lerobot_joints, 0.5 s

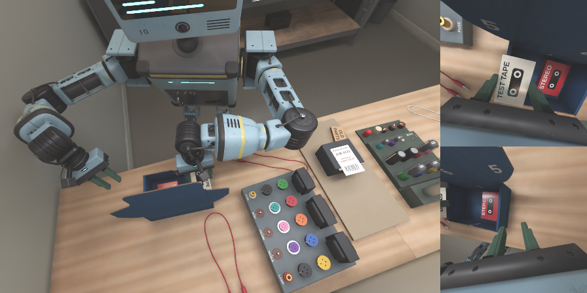R joints 111 56 -69 105 99 -84 16, 523 -236 158, 15 38 -91, 56 -79 -24, 32. L joints 122 20 -84 103 87 -98 98, 481 49 127, 14 5 -99, 27 -96 -1, 63. Torso joints 400. Base. Camera 744 155 795, -50 -6 -86, -6 100 -3
{"right_j1.pos": 111.5, "right_j2.pos": 56.3, "right_j3.pos": -68.9, "right_j4.pos": 104.8, "right_j5.pos": 99.3, "right_j6.pos": -83.8, "right_j7.pos": 16.2, "right_grip.pos": 29, "left_j1.pos": 121.6, "left_j2.pos": 20.2, "left_j3.pos": -84.3, "left_j4.pos": 103.2, "left_j5.pos": 87.0, "left_j6.pos": -97.6, "left_j7.pos": 98.3, "left_grip.pos": 58, "t1.pos": 399.6, "forward.pos": 0.0, "left.pos": 0.0, "turn_left.pos": 0.0}

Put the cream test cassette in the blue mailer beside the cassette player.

{"right_j1.pos": 111.5, "right_j2.pos": 56.4, "right_j3.pos": -68.9, "right_j4.pos": 104.8, "right_j5.pos": 99.4, "right_j6.pos": -83.8, "right_j7.pos": 16.1, "right_grip.pos": 29, "left_j1.pos": 120.7, "left_j2.pos": 13.0, "left_j3.pos": -85.0, "left_j4.pos": 93.2, "left_j5.pos": 85.0, "left_j6.pos": -96.6, "left_j7.pos": 94.4, "left_grip.pos": 55, "t1.pos": 399.7, "forward.pos": 0.0, "left.pos": 0.1, "turn_left.pos": 0.0}
